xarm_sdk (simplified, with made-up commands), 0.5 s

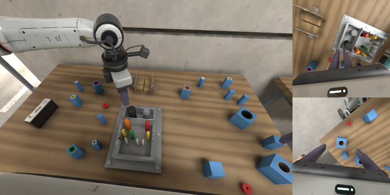R 247 -416 156, 0 0 -100, 71 70 0, 128. L 424 119 106, 0 0 -100, -87 -49 0, 15. Base. Head 5 52. Camera 145 7 485, 62 6 -78, 10 -100 0
right.set_servo_cartesian([246.9, -415.9, 155.8, 179.9, 0.0, 134.7])
right.set_gripper_position(850)
left.set_servo_cartesian([424.4, 119.4, 105.6, 179.7, 0.0, -60.6])
left.set_gripper_position(101)
base.move(0.0, 0.0, 0.0)
head.move(5.5, 51.5)

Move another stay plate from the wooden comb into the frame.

right.set_servo_cartesian([246.9, -415.9, 155.9, 179.9, 0.0, 134.7])
left.set_servo_cartesian([464.5, 114.1, 105.7, 179.7, 0.1, -40.2])
left.set_gripper_position(100)
base.move(-0.1, 0.0, 0.0)
